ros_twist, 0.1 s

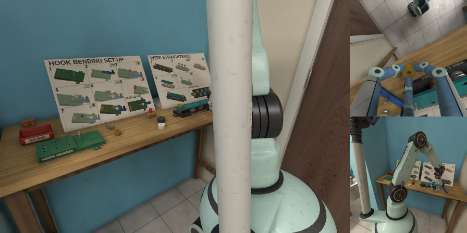R 233 -360 30, 0 -2 -100, 95 32 0, 23, tips 0 -19 146, 17 10 146, -17 10 146. Base. Camera -162 439 364, 59 -70 -41, -76 -65 2

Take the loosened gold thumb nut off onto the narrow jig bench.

twist: {linear: {x: 0.000, y: 0.001, z: -0.030}, angular: {x: 0.02, y: -0.03, z: -0.04}}
gripper: {position: 0.008}
thumb: {thumb_x: 0.000, thumb_y: 0.000, thumb_z: 0.000}
index: {index_x: -0.014, index_y: -0.005, index_z: -0.005}
middle: {middle_x: 0.000, middle_y: 0.000, middle_z: 0.000}
cmd_vel: {linear: {x: 0.000, y: 0.000}, angular: {z: 0.00}}
